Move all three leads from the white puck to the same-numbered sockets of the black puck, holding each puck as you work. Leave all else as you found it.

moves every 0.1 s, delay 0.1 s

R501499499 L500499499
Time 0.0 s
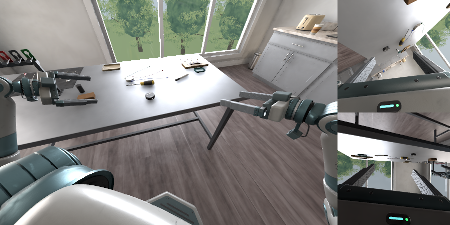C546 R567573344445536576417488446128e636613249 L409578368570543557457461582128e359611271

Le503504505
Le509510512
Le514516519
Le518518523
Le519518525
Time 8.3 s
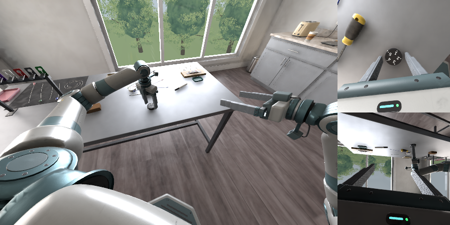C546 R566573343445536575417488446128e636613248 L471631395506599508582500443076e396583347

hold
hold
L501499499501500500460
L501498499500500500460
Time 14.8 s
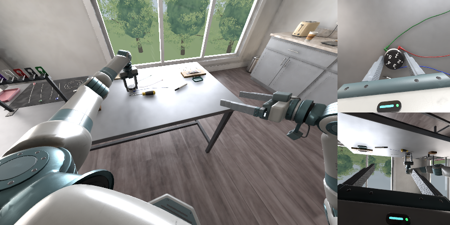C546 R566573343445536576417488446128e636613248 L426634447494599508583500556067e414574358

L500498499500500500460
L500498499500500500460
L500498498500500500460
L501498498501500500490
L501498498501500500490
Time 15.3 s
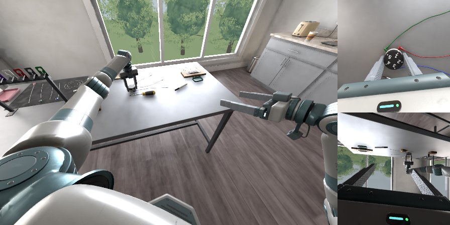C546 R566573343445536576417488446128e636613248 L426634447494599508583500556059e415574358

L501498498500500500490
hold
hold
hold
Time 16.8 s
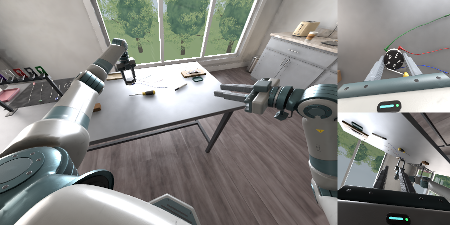C546 R551567351441536572433526431025e632607262 L427615446499600510580495560059e412567358

R447479525527478472500 L510421490501493491500
R448479525528478472500 L511422489501492491500
R447479525528479473500 L513422487501492491500
R447478525530479473500 L517425482501492491500e500468500
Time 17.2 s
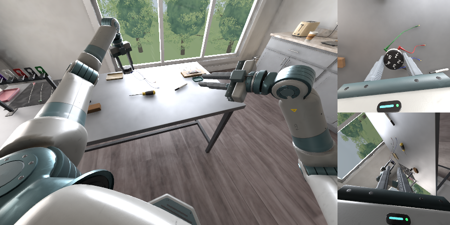C546 R534561360435536567465564432025e626598277 L430590444508599511574486566059e410557358

R447479525530479474500 L522429476501492490500e491466497
R447478525531479475500 L528435468500492490500e483469492
R447478525531479475500 L532441462500492490500e478472489
R447478526532480476500 L539452455499493490500e475478487
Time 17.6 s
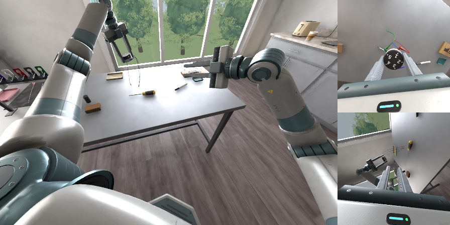C546 R516555369430534563501588453025e619587289 L437568437517598514566478572059e407547357

R448479526532480476500 L543465449499493490500e470484484
R449481526531481478500 L548478444499493490500e466487481
R450483525529483480500 L551488440498494490500e468493481
R454489525523487485500 L552493438498494490500
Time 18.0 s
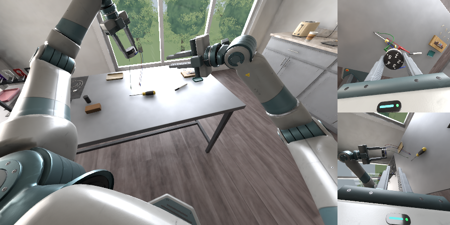C546 R500549378425533558533594490025e609577299 L450557421525595516557472577059e397541352

R459495523516491490500 L551496439497495490500
R468501520509495495500 L545496447498495491500
R477504515 L536497458498496493500
R486504509502500500500 L523498472
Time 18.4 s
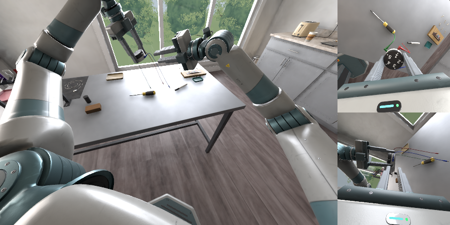C546 R487548386423532555544589510025e599570306 L466556403533593517549468581059e390542348

hold
hold
L502499497
hold
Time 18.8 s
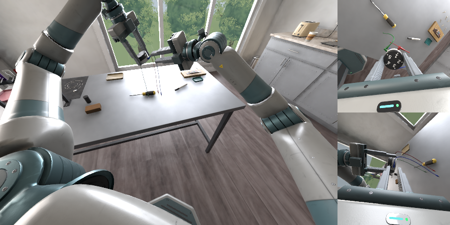C546 R484549388423531556544589511025e596571308 L470556399535592516547467582059e389542347

R501498498
hold
hold
R502497497
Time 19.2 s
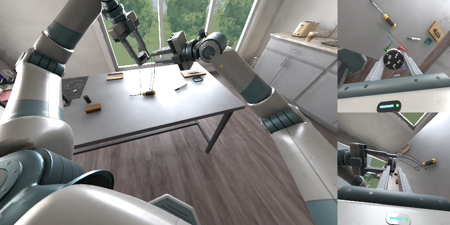C546 R484549388423531556544589511025e596571307 L470556398535592516547467582059e389542347

hold
R502497497
R501498497
hold
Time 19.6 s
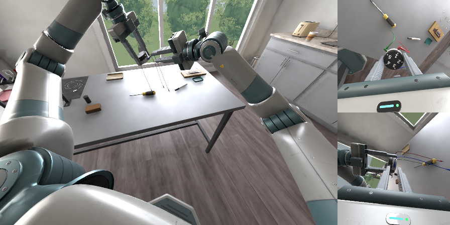C546 R484548387423531556544589511025e596571307 L470556398535592516547467582059e389542347

hold
hold
hold
hold
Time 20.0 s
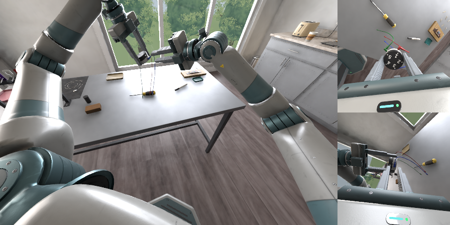C546 R484548387423531556544589511025e596570307 L470556399535592516547467582059e389542347

hold
hold
hold
hold
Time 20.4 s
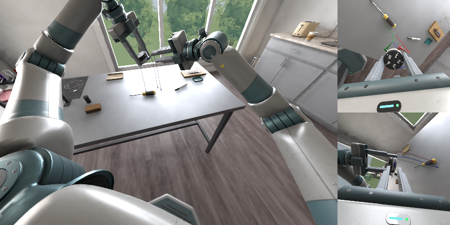C546 R484548387423531556544589511025e596571307 L470556399535592516547467582059e389542347

hold
hold
hold
hold
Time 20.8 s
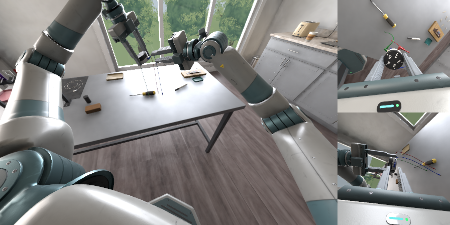C546 R484548387423531556544589511025e596571307 L470556399535592516547467582059e389542347

hold
hold
hold
hold
